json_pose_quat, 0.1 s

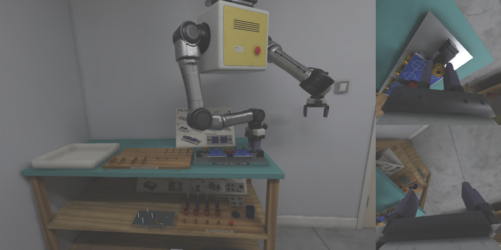R -119 -560 1037, 1 0 -100, -76 -65 -1, 94. L -52 -112 902, 0 0 -100, -100 4 0, 27. Base. Camera -714 638 1228, 87 -45 -20, -47 -88 -4
{"right": {"position": [-0.119, -0.560, 1.037], "rotation": [0.003, -0.908, 0.419, -0.002], "gripper": 0.094}, "left": {"position": [-0.052, -0.112, 0.902], "rotation": [0.001, -0.693, 0.721, 0.001], "gripper": 0.027}, "base": [0.000, 0.000, 0.000]}

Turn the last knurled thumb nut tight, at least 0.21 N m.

{"right": {"rotation": [0.003, -0.907, 0.420, -0.001]}, "left": {"position": [-0.053, -0.113, 0.903], "rotation": [0.001, -0.494, 0.869, 0.001], "gripper": 0.000}}
